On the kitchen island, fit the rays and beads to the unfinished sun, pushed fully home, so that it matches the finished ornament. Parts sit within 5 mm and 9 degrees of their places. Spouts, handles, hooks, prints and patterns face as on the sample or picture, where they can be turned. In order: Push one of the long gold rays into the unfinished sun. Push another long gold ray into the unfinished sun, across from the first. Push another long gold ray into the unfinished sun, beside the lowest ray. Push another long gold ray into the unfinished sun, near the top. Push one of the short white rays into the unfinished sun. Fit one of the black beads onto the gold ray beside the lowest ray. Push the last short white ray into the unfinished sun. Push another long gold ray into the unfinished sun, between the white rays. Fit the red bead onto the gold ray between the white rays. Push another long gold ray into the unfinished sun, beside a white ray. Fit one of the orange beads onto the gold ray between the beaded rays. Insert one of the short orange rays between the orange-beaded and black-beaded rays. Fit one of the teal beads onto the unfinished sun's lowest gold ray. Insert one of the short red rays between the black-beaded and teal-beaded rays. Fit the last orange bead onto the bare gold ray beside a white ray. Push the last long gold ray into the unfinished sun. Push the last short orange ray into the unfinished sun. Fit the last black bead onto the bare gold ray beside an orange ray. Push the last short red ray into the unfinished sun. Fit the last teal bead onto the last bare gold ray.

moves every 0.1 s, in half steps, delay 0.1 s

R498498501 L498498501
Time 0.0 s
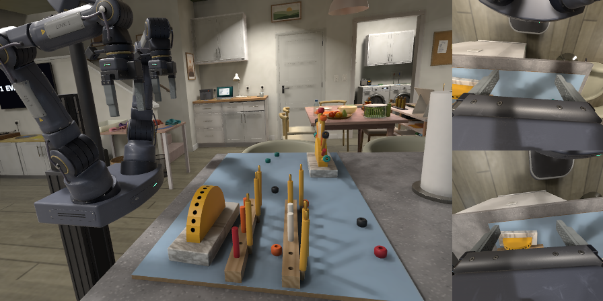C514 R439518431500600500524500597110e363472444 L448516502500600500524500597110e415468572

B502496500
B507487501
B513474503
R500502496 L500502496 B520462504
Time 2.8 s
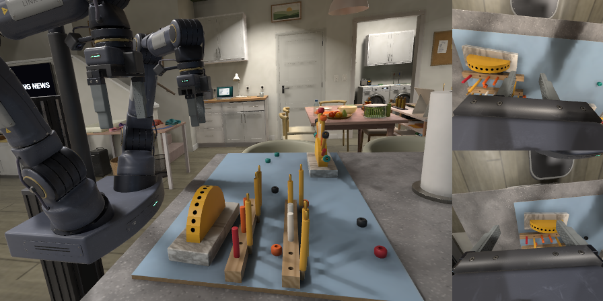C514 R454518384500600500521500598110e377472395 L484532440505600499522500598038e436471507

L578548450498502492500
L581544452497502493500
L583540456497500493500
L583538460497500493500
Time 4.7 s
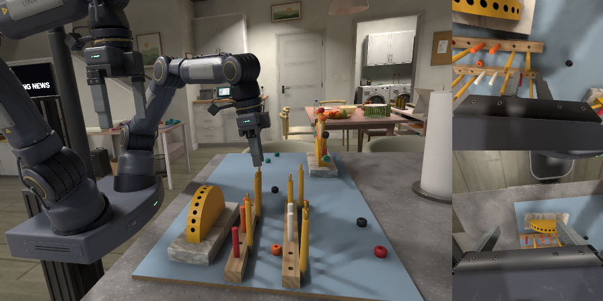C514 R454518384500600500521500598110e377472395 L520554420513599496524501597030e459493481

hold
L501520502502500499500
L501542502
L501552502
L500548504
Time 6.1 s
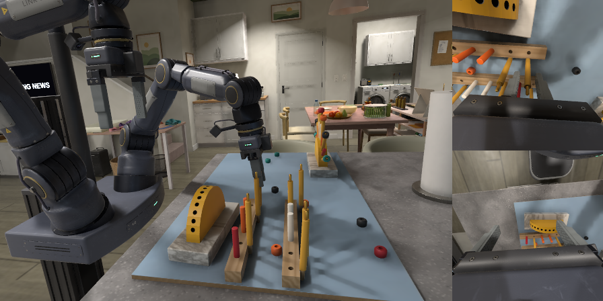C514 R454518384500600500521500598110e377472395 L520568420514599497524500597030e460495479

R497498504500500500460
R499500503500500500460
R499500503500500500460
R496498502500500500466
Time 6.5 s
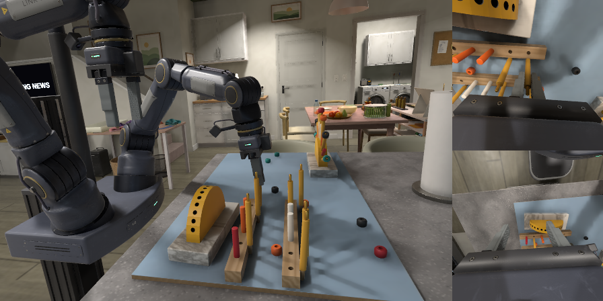C514 R454518384500600500521500598064e377472395 L520568420514599497524499597011e460495479

hold
R499498503
hold
R502506504 L499488503
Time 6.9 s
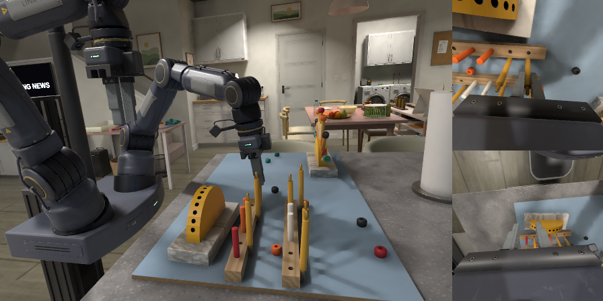C514 R454518384500600501522499598030e377472395 L520568420514599497524499597011e460495479

R505520502499500498500 L499470503
R516540501499498494500 L495458504496500500500
R528560502498494487500 L490456507492500502500
R537572498499490479500 L484464512482502504500
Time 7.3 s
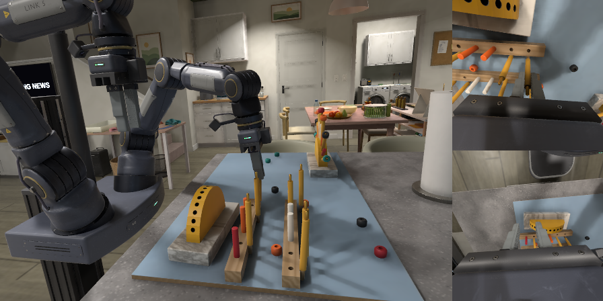C514 R455522384501600500521500598030e377472395 L520564420514599497524500597011e460494481

R542582486498488472500 L478478519472502507500
R541584474498486468500 L469488524467502509500
R536584459498484468500 L466490523464502508500
R529582449498486468500 L464490522462502509500
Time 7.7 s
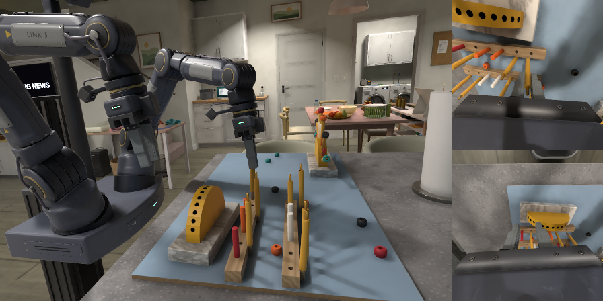C514 R463538382517599500513498599030e377472396 L517558423510598481525516596011e458486493

R522582449498486468500 L464488522462502509500
R517580461496486469500 L466486521462502509500
R515578475497488470500 L464484522462502509500
R513570490497490475500 L464482522462502509500
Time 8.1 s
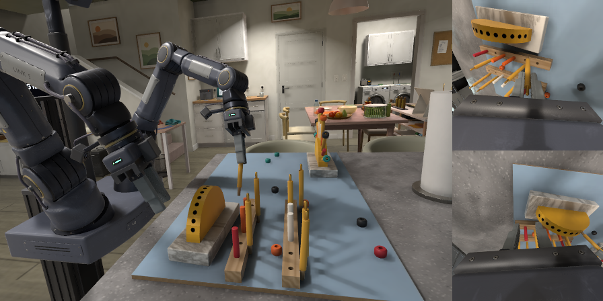C514 R470559371541591502500497600030e380472395 L508555428503588452524546585011e456480512

R512560503497492479500 L463480520462502509500
R512552512499494483500 L466480516466502507500
R514550515498494487500 L467482514474502506500
R514540515 L472492507485502505500
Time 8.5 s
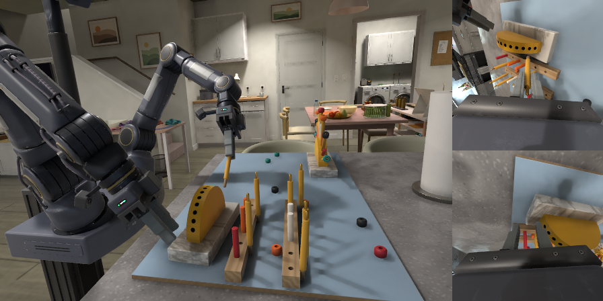C514 R473571370554584504494499600030e386472390 L502552431498573432521567571011e455480527

R515528513 L481504493493502503500
R512514507 L492510488
hold
hold
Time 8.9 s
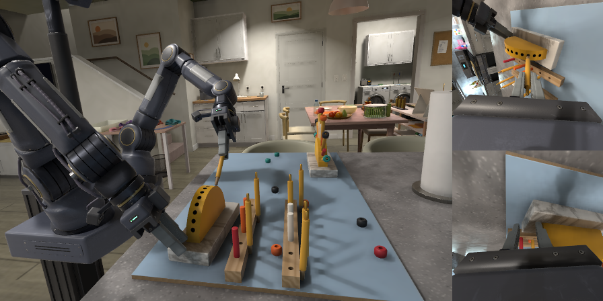C514 R477580373557582505492500600030e392474386 L497552431494566425520574564011e455480530

L497498504
hold
hold
hold
L500500500
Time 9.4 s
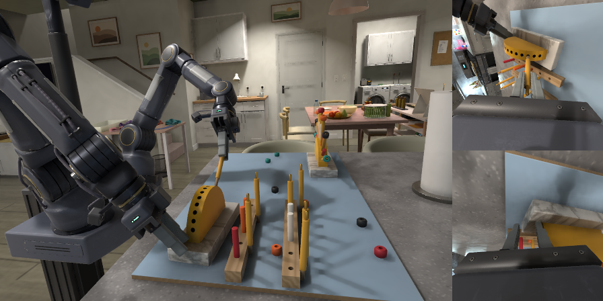C514 R477580373557582505492500600030e392474386 L497552431495566425520574564011e455480530

hold
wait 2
R497498504
R497504504
R499510503
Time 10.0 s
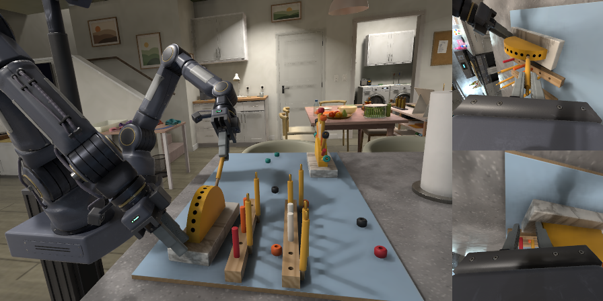C514 R477580373557582505492500600030e392474386 L497552431495566425520574564011e456480530

R499512503
R500514504
R500516504500500500500
hold
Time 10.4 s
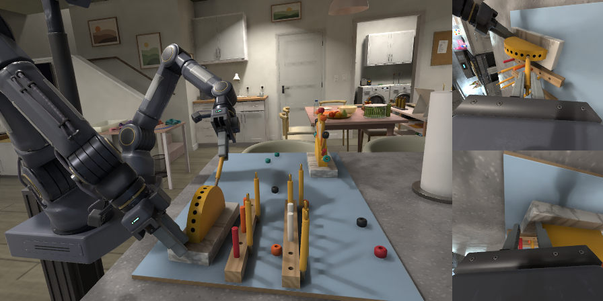C514 R477580373558582505492500600030e393474385 L497552431495566425520574564011e456480530

hold
hold
R500520504 L499500498
R500522504 L497504495
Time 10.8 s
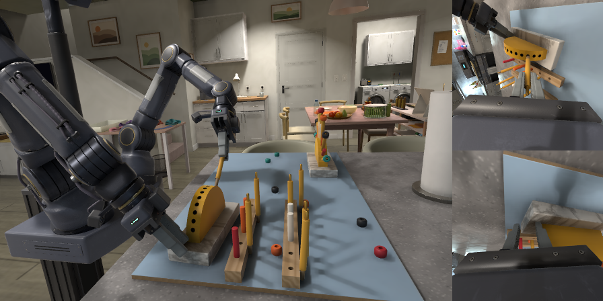C514 R477580373558581505492500600030e393475385 L497552431495566425520574564011e456480530

R501524506 L498506492
L498506492
L498506492
L498508492
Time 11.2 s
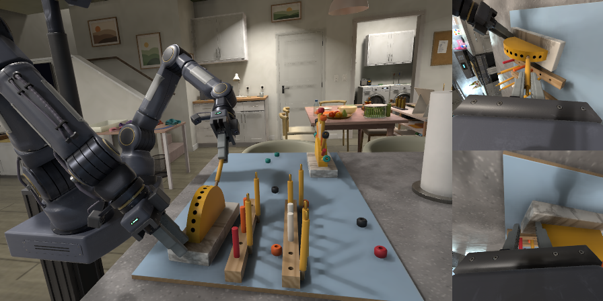C514 R477580373558581505492500600030e393475385 L497554429495566425520574564011e457481529

L498508490
L497512488
L495514485
L495518480
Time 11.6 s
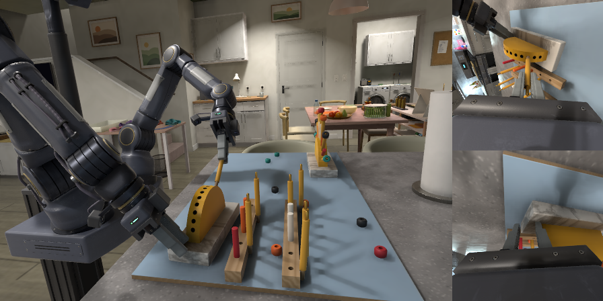C514 R477580373558581504492500600029e393475385 L497554429495566425520574564011e457481529

R501526506 L494520478
L492524475
L491526471
L501500497
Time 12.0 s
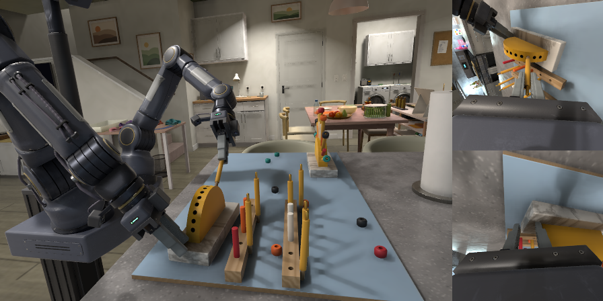C514 R477580373559581504492501600029e393475385 L497554429495565424520575563011e458481529

L502498499
R501526506
hold
hold
hold
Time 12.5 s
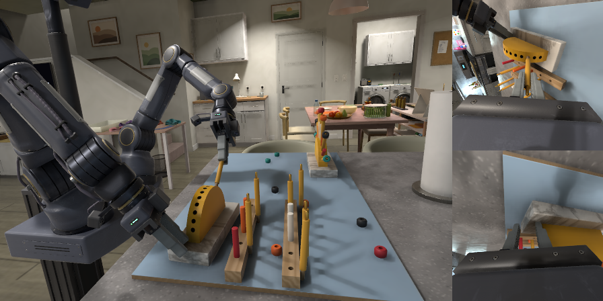C514 R477580373559581505492499600030e392475385 L497554428494566425520574564011e457481528

L500498504
L501494506
L502494508
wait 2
L501496506
L501498502
L499502498
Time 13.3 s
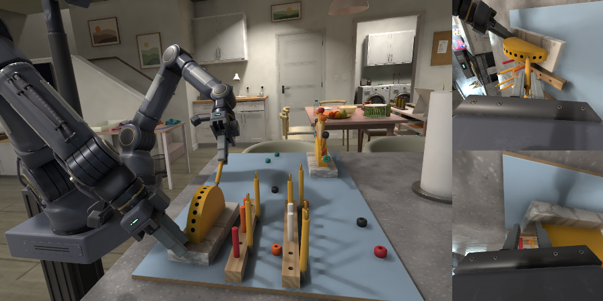C514 R477580373559581505492499600030e392475385 L496554429495566425520574564011e457481529

L498506496
L497508493
L495512489
L496514487500500500500
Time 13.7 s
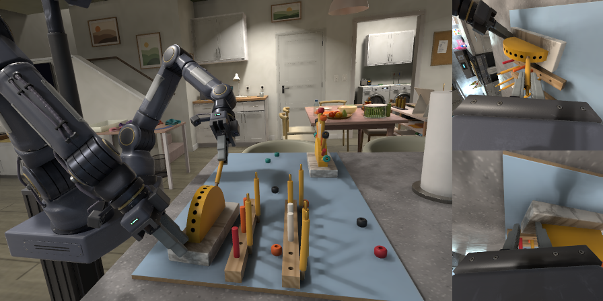C514 R477580373559581505492500600030e393475385 L496554429495566425520574564011e458481528

L494518483
L492522479
L492524475
L491526471
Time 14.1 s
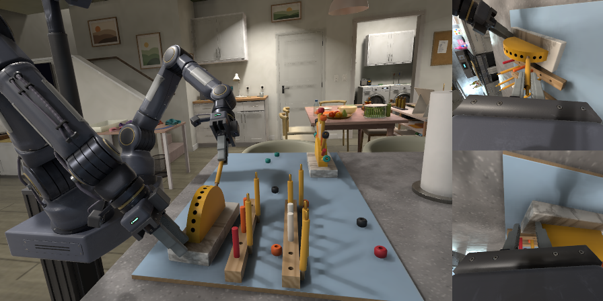C514 R477580373559581504492500600029e393475385 L496554429495565424520575563011e458481528

L490530469
L489530468
L488530466
L488530466
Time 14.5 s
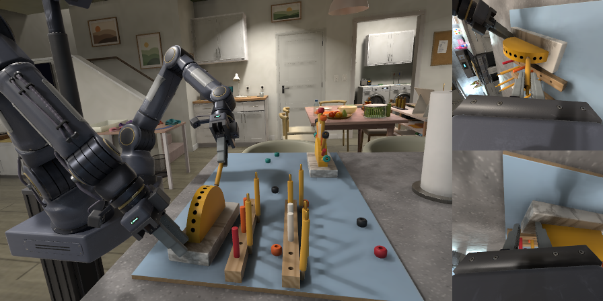C514 R477580373559581504492501600029e393475385 L496556427495565424520575563011e459482528

L489530468
L489528468
L489528468
L490528469
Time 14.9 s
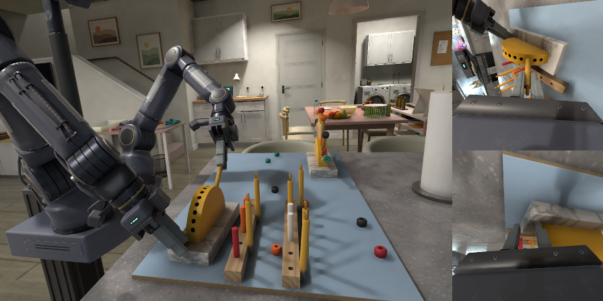C514 R477580373559581504492501600029e393475385 L496557425495566425520574564011e460482526

L500502496
hold
hold
hold
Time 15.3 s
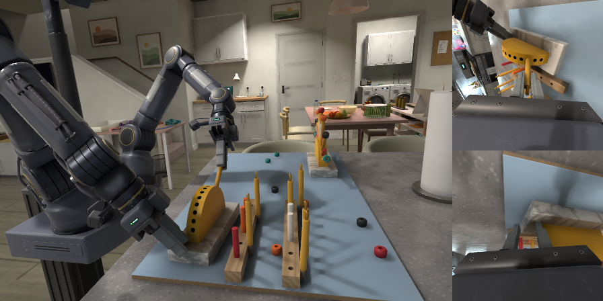C514 R477580373559581505492500600030e392475385 L496557425495566425520574564011e459482526

hold
hold
R498514505 L496502495
R497504504
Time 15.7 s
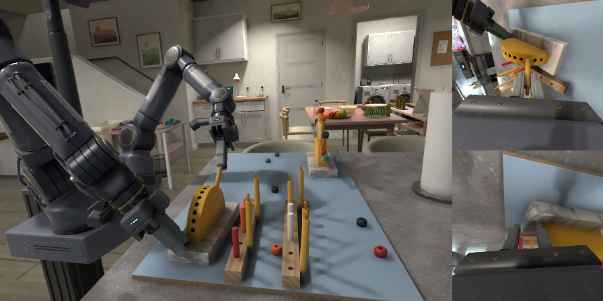C514 R477580373559581505492500600030e392475385 L496557425495566425520574564011e459482526

R497502504
hold
R497502504
hold
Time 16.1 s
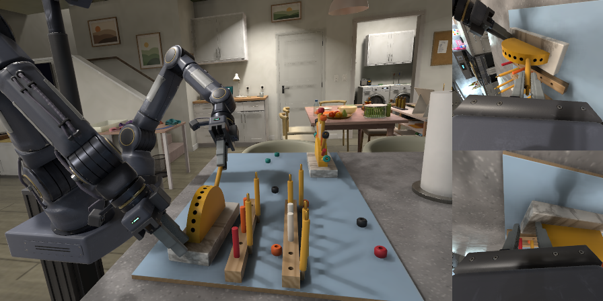C514 R477580373557582505492500600030e392474386 L496557425495566425520574564011e459482526

R496500502 L496502497500500500519
R491494500 L497502499
R486486493
R484480490 L498500501
R484480490
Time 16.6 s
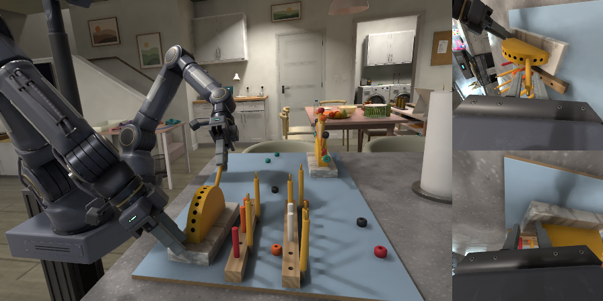C514 R475579373557582505492500600030e390474387 L496557425495566425520574564028e459482526

R493480486
R507482481 L498496505
R525482477499500503500 L501488517
R538482473500502504500 L502476528
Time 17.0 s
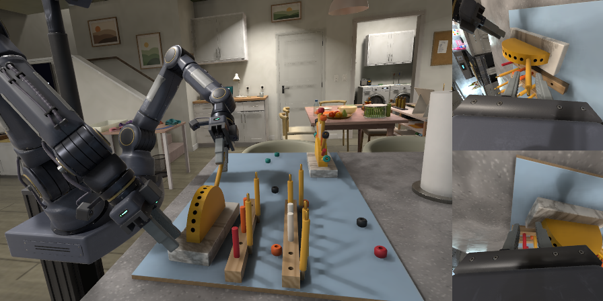C514 R474575370557582505492500600030e388473389 L496557425495566425520574564030e459482526

R546482471499502507500 L489468538501500497500
R549482472500502509500 L474464543504500494500
R551480476500502509500 L457466545508498485500
R552478475500502509500 L442470541516498477500
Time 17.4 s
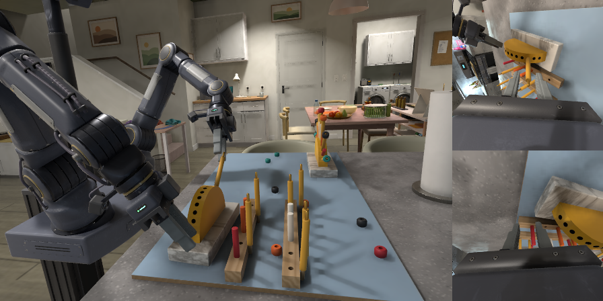C514 R482572364554584504493500600030e395475386 L495552431496567426521573565030e451478532

R551476478500502509500 L430472535519498471500
R554476479500502509500 L423474530520496468500
R554476483498502510500 L429484518518496472500
R554476488498502510500 L438498505516496477500
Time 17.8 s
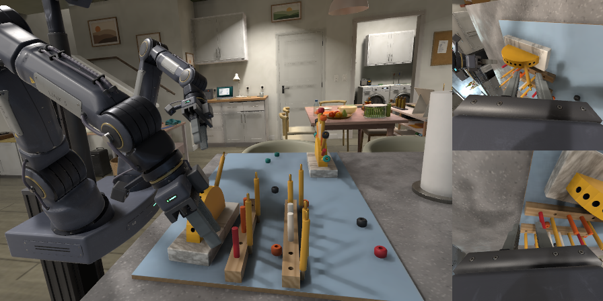C514 R496566358547588504494499600030e405477383 L480544440513575435534558574030e431472539

R557476490500502509500 L455516490517498479500
R556476491500502509500 L474530477515498480500
R555476494500502509500 L495542471514498478500
R555476498500502509500 L511548472514498478500
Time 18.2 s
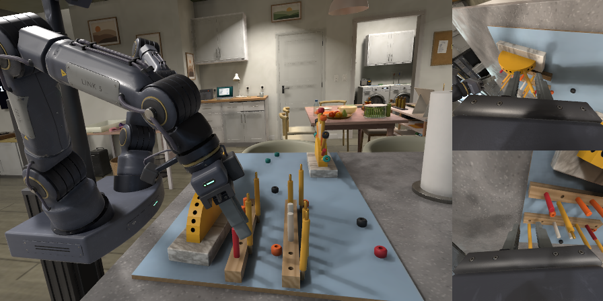C514 R506562355540591503496499600030e416481382 L471546440526578443540545580030e426470538

R555476500500502509500 L524554475513496476500
R553478504500502509500 L534556479515496475500
R550480507499502507500 L541558485517496474500
R545482507498500505500 L545558487518496472500
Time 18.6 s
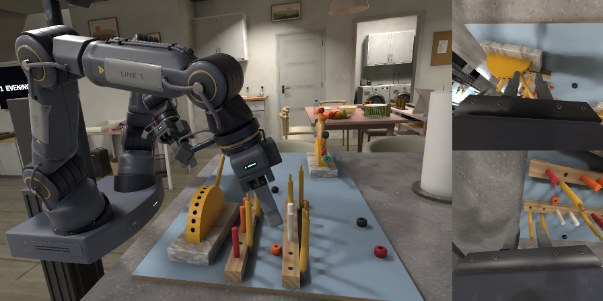C514 R518557354534594503497498600030e429487382 L474557433540578452545529585030e430469522

R539486508500500504500 L547556491518498472500
R534490510 L548554495516498473500e497518395
R529494510 L547552497512496479500
R522496509498500501500 L543548497508498485500
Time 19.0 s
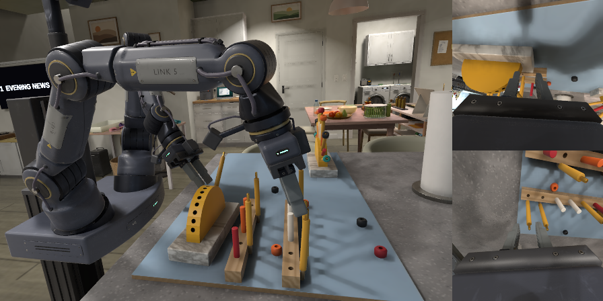C514 R529554355529596502498498600030e439493383 L485571430558573464547506588030e429471500

R512502506 L531534494
R504504505 L521522492
L508508494
hold
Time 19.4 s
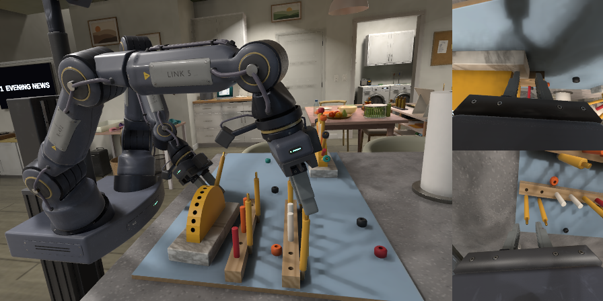C514 R533554356529596502498499600030e442496384 L493580428563571467546500589030e432475488

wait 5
R497498504
hold
hold
hold
